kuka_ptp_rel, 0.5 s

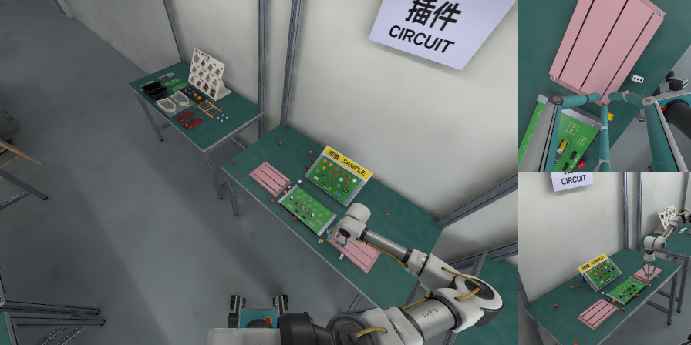R joints 72 79 -95 123 73 -72 -88, 431 -396 806, 0 0 -100, -71 71 0, 19, tips 0 -16 199, 13 8 200, -14 8 199. Torso joints 366. Base. Camera 74 -10 1882, 58 1 -81, 0 -100 -1

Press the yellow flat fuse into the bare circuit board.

PTP_REL {A1 0.98, A2 -4.24, A3 1.43, A4 2.94, A5 0.05, A6 -3.58, A7 -4.46}
GRIP(33.9)
SET_thumb({thumb_x 0.0, thumb_y -7.4, thumb_z 0.7})
SET_index({index_x 6.7, index_y 3.8, index_z -0.1})
SET_middle({middle_x -5.7, middle_y 3.9, middle_z -0.1})
